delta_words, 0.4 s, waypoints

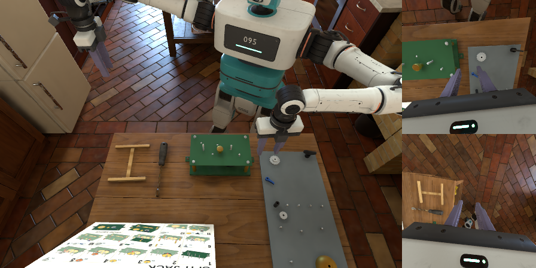R -373 533 664, 0 100 0, 2 0 100, 40. L 216 680 384, 0 100 -1, 100 0 6, 48. Base. Camera 812, -3 83 56, 100 3 0

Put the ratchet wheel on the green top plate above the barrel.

R right 0 tipaway 0 L right 49 down 39 away 18 ccw 17 B500500500
